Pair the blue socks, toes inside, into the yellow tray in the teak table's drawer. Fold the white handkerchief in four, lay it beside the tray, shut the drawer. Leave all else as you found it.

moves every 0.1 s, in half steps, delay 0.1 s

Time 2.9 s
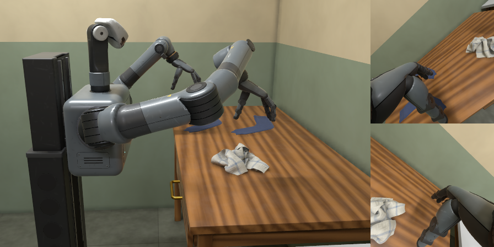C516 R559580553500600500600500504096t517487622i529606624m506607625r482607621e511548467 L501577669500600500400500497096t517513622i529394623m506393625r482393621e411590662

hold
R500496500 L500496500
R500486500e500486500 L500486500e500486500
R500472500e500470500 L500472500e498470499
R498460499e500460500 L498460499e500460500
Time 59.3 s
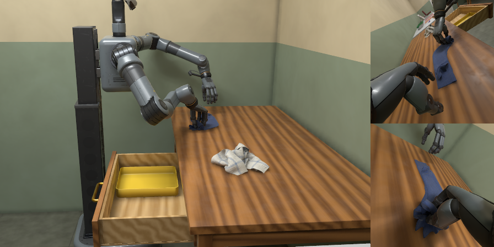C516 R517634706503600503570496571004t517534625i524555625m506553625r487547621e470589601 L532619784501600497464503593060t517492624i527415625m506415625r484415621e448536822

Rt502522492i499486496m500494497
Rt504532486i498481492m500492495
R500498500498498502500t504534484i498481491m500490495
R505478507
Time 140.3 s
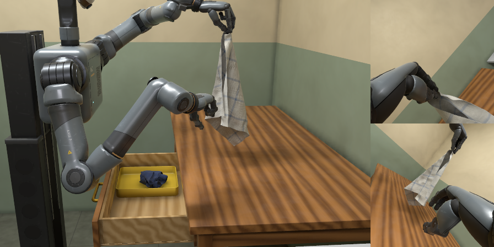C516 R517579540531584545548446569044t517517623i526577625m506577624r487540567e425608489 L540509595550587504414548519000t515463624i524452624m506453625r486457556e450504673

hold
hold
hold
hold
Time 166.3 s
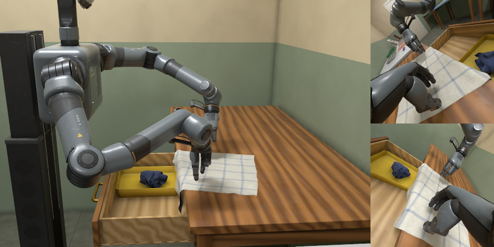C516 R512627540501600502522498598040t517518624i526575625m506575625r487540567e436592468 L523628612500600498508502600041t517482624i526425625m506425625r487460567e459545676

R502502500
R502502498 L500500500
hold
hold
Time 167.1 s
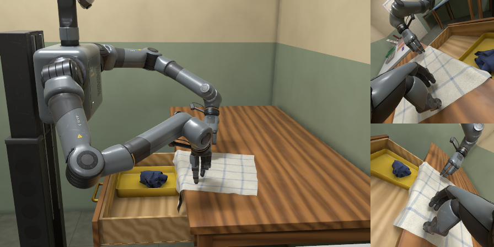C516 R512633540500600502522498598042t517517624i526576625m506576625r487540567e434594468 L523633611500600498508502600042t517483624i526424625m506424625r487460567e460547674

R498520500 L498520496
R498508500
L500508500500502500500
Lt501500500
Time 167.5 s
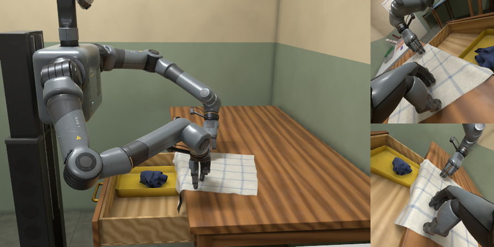C516 R512635540501600501522498597044t516516624i526577625m506577625r487540567e434594469 L523636610500600499509501600044t516484623i526423625m506423625r487460567e461548673

Rt502500500 Lt501500500
Rt501503500i500496500m500497500 L500506500t501497500i500504500m500503500
R502506502t501505500i499494500m500495500 L500506498t500495500i499506500m500506500
R502504504m500495500 L500506496
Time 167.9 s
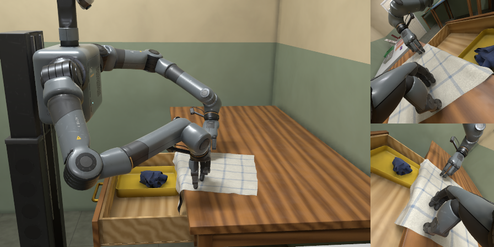C516 R512635540501600501522499597041t516517624i526574625m506575625r487540567e434594469 L523636610501600499509501600041t517483623i526426625m506425625r487460567e461548673

R502504504t501505500i499493500m500495500 L500506494i499506500m500506500
R502504504t501505500i499493500m500495500 L500506494t500495500i499506500m500506500
R502506506i499493500m500495500 L498506494i499506500m500506500
R504506506t500505500i499493499m500495500 L498506494t501495500i499506500m500506500
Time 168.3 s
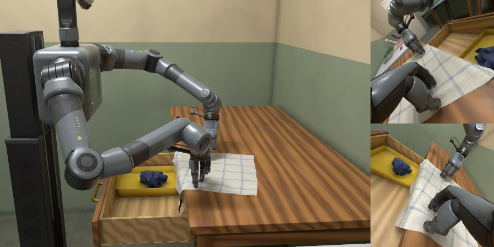C516 R512635541501600501522498597030t517521624i525567625m506569625r487540567e435594469 L523636608500600499509501600031t516480624i525432625m506433625r487460567e461548673

R502506506t500505500i499492499m500495500 L500506496t501495500i499507500m500506500
R502506506t500505500i499493500m500495500 L500506496t501495500i499507500m500506500
R502506506t500506500m500495500 L500506496t501495500i499507500m500506500
R502506506t501506500i500495500m500495500 L500506496t500495500i499507499m500506500
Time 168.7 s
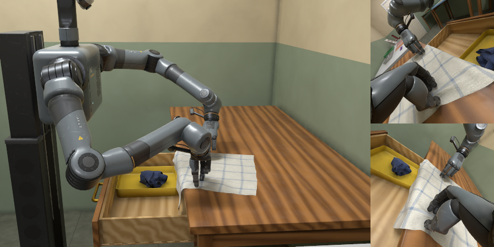C516 R512635542501600501522499597020t516524624i525559625m506563625r487540567e435594470 L522636607500600498509501600019t517476624i525439625m506440625r487460567e462548672

R502506508t501506500i499493500m500495500 L500506496t500494500i499508499m500506500
R502506508t501507500m500495500 L500506496t500494500i499507500m500506500
R502506506t500507500i499493500m500494500 L500506494t500494500i499506500m500506500
R502506506t500507500i499494499m500494500 L500506492t500493500i499506499m500506500
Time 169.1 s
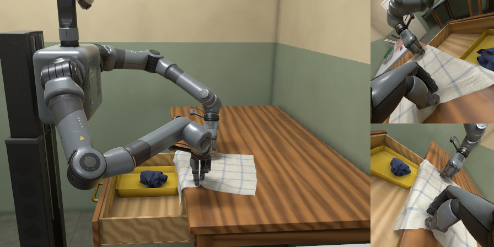C516 R512635544501600501522499597008t517530624i524552625m506557625r487540567e436595471 L522636606501600499509501600007t516471624i524447625m506447625r487460567e462548672

R504506506t500507500m500494500 L498506492t500493499i500505498m500506499
Rt501508499i500497499m500494499 L498506492t501493499i500503499
R502506504t501504499m500494499 Lt501492499
Rt502515495i499494498m500494497r500500499 L500506498t501497500i500499501
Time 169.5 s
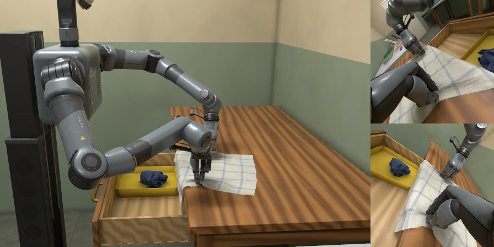C516 R513635545501600501522499597000t516534625i524550625m506551625r487540567e436595471 L522636605501600499509501600000t516467624i524451624m506452625r487460567e462548672

Rt503526490i499487495m500490494r500500497 Lt502487496i500506498m500506497r500500498
Rt505535484i499483492m500487491 Lt503475490i499513494m500511493r500500497
Rt505533485r500500497 Lt505467485i499517492m500515491
Rr500500497 Lr500500497
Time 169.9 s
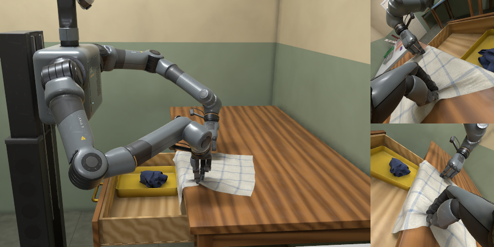C516 R513635545501600502522498597000t516537624i524549625m506548623r487540564e437595471 L522636605501600499509501600000t516465624i524451625m506454624r487460565e462548672

Rm500488493r500500497 Lr500500497
Rr500500497 Lt505469486r500500497
Rr500500497 Lr500500497
Ri499483492 Lr500500497
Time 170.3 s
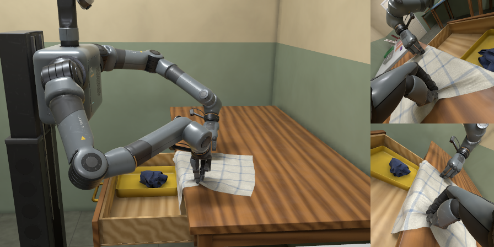C516 R513635545501600502522498597000t516537623i524549625m506548623r487540560e436595471 L522636605500600499509501600000t516464623i524450625m506454624r487460561e462548672

Rr500501497
Lr500499497
R500502498 L500504498
R500496498r500501499 L500498498
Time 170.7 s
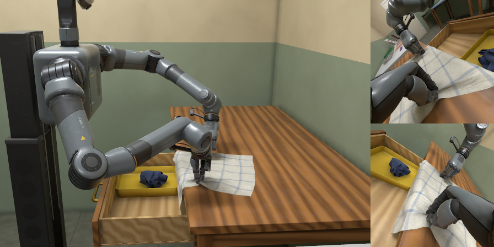C516 R513635545501600502522498597000t516537623i524549625m506548623r487541557e436595471 L522636605500600499509501600000t516464623i524450625m506454624r487459558e462548672

R502488498 L498490498r500499499
R502480500r500501499 L498480500
R500474500 L500472500r500498499
R498468500e502496502 L500468502
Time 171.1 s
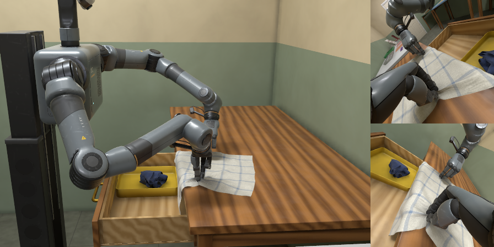C516 R513631545501600502523498597000t516537623i524549625m506548623r486542556e437594470 L522632605500600498509502600000t516464623i524451624m506454624r487458557e462547673

R498468500 L500468500
R500482502 L500480500
hold
R500500500
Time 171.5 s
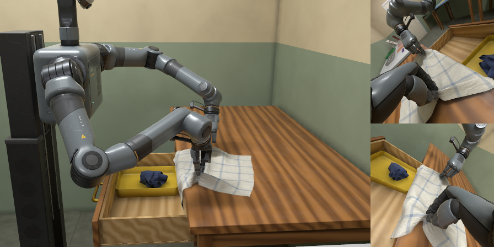C516 R513627545501600502522498597000t516537623i524549625m506548623r486543556e438593471 L522628605500600498509502600000t516464623i524451624m506454624r486457556e461544673

hold
hold
hold
R498500500 L498500500
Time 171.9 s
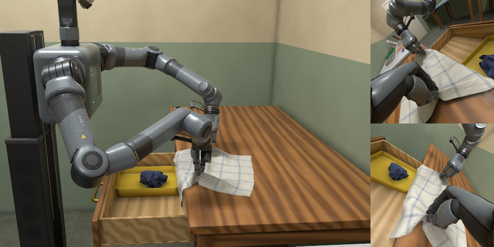C516 R513627545501600502522498597000t516537623i524549625m506548623r486543556e438593471 L522628605500600498509502600000t516464623i524451624m506454624r486457556e461544673

hold
hold
hold
hold
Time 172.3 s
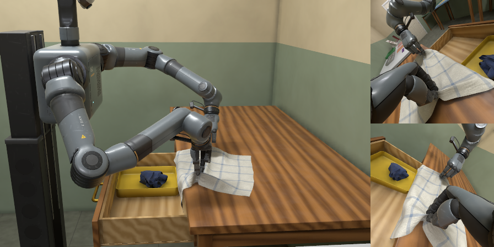C516 R512627545500600502522498597000t516537623i524549625m506548623r486543556e437593471 L522628605500600498509502600000t516464623i524451624m506454624r486457556e461544674

hold
R500474500500494500500 L482476499500490500500
R500452498498486500500e510494497 L466452498502480500500e470452533
R498442498498484500500e528480495 L460442500502478500500e464444534
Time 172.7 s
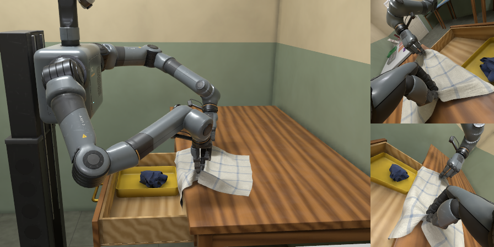C516 R513622544501600501518498598000t516537623i524549625m506548623r486543556e439592471 L519623605500600499502501600000t516464623i524451624m506454624r486457556e457539677

R500444500498484500500 L460444500500480500500e462450530
R502446498498484502500 L464446500502480500500
R500446498500486502500 L466446500502482500500
R494442498500490500500 L468442498500486500500
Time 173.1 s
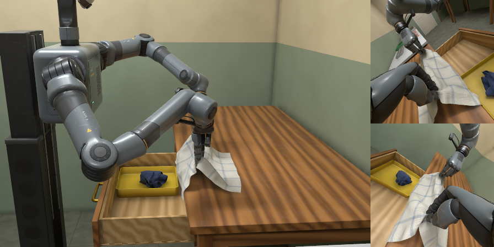C516 R513611544500600500507500600000t516537623i524549625m506548623r486543556e445588470 L511612605500600500488500599000t516464623i524451625m506454624r486457556e451531682

R486436497498492500500 L468438498500490502500
R482430497 L470432498
R480430497 L474430499500498500500
R478430499 L478430499
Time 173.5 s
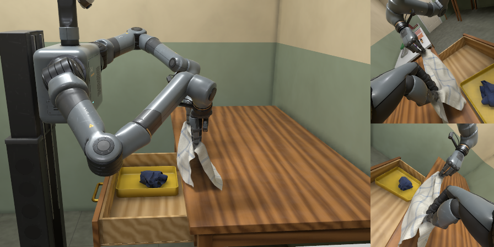C516 R510596544501600500502500600000t516537623i524549625m506548623r486543556e449583468 L504597604500600500482500598000t516464623i524451625m506454624r486457556e443523686

R478438499 L478436499
R490482498 L488482501e490484499
R502532496 L504530504e508502496
R516550499 L518548503
